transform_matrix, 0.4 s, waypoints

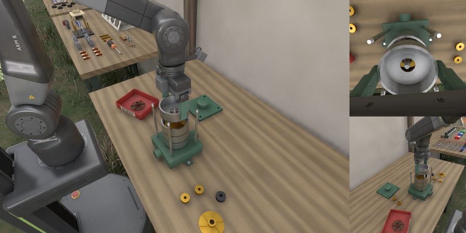R 421 -177 211, 0 0 -100, 1 -100 0, 92. Camera 206 -574 604, 34 63 -70, 86 -51 -4
matrix: 1.000 0.015 -0.003 0.421 0.015 -1.000 0.000 -0.177 -0.003 0.000 -1.000 0.211; gripper: 0.092

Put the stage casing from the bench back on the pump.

matrix: 1.000 0.011 -0.003 0.421 0.011 -1.000 0.004 -0.177 -0.003 -0.004 -1.000 0.194; gripper: 0.082
